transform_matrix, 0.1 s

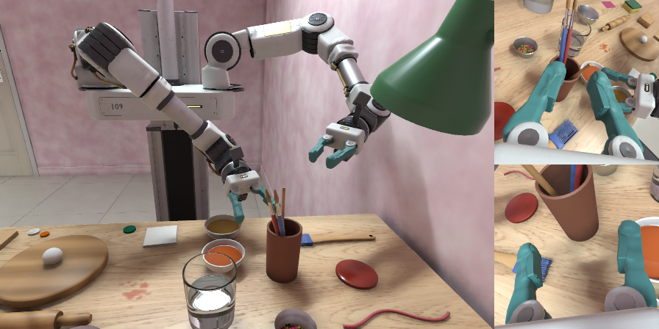R 454 242 92, 82 38 -44, 42 -91 0, 72. L 466 363 210, 59 -74 -31, -77 -64 6, 21. Camera 956 170 380, -93 9 -35, 9 100 1
right matrix: 0.399 0.420 0.815 0.454 0.184 -0.908 0.377 0.242 0.898 -0.001 -0.439 0.092; gripper: 0.072
left matrix: 0.246 -0.768 0.592 0.466 -0.202 -0.638 -0.743 0.363 0.948 0.063 -0.312 0.210; gripper: 0.021

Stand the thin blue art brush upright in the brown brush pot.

right matrix: 0.399 0.416 0.817 0.430 0.183 -0.909 0.374 0.223 0.898 0.001 -0.440 0.104
left matrix: 0.238 -0.773 0.587 0.466 -0.194 -0.630 -0.752 0.363 0.952 0.065 -0.300 0.210; gripper: 0.061
